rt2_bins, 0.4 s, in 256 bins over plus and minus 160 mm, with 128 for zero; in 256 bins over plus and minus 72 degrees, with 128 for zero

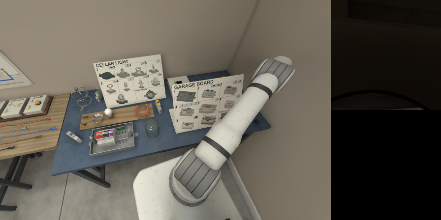R 379 -636 81, 0 -1 -100, -100 -8 0, 62. Base. Head -19 53. Camera -6 125 758, 57 -20 -80, -33 -94 0

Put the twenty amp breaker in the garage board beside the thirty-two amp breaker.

0 128 128 116 128 128 128 179 128 128 128 128 128
